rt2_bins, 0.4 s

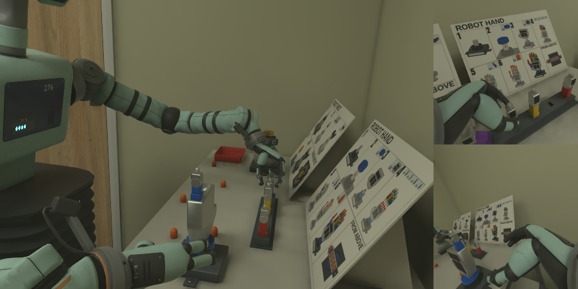R 571 -281 151, -11 92 -38, 98 16 8, 63, tips 12 1 104, 18 77 105, 3 77 105. L 670 184 84, -1 -54 -84, -100 2 0, 17, tips 13 -18 104, 13 -59 105, 5 -37 62. Base. Camera 707 -669 411, -21 94 -26, 97 22 4

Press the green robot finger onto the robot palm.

0 128 128 128 128 128 128 53 128 128 128 128 128 128 128 128 128 128 127 127 128 128 128 229 128 124 128 128 133 128 128 128 128 128 128 128
